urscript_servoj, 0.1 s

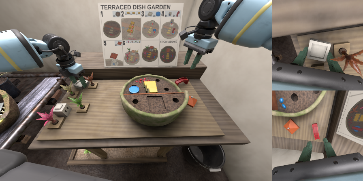R joints 141 16 -94 47 100 -100 90, 679 -185 146, 0 -2 -100, 85 52 -1, 36. L joints 143 57 -108 89 -81 86 19, 567 386 36, 0 0 -100, -20 -98 0, 57. Torso joints 257. Base. Head 9 46. Camera 238 13 378, 68 11 -72, 16 -99 0
servoj([2.4633, 0.2783, -1.6459, 0.8250, 1.7401, -1.7483, 1.5746]) # right
rq_move(172) # right
servoj([2.4895, 0.9954, -1.8932, 1.5592, -1.4152, 1.4969, 0.3328]) # left
rq_move(122) # left
set_torso([0.257])
set_base([0.000, 0.000, 0.0000])
set_head([0.1558, 0.8046])

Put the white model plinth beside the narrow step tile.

servoj([2.4635, 0.2786, -1.6458, 0.8265, 1.7401, -1.7483, 1.5744]) # right
servoj([2.4949, 0.9953, -1.8901, 1.5586, -1.4127, 1.5043, 0.3325]) # left
rq_move(141) # left
set_base([0.000, 0.000, 0.0002])
